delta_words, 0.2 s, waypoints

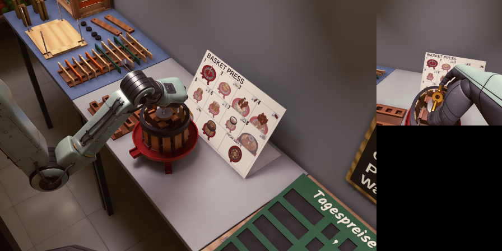R -74 862 947, -22 88 41, 89 1 46, 52, tips 19 9 149, 20 107 150, 8 54 76, -13 51 68. Base. Camera 1103, 0 72 70, 100 0 0

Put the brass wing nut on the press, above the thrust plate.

R down 11 close 15t501515499i501485500m500500500r500499500 B500500500
